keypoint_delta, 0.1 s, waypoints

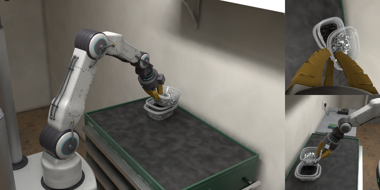R 90 611 1319, 36 84 41, 67 -54 51, 9. Camera 754, 1 42 91, 100 -3 0

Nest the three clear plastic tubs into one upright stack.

R487502541499495512491499508
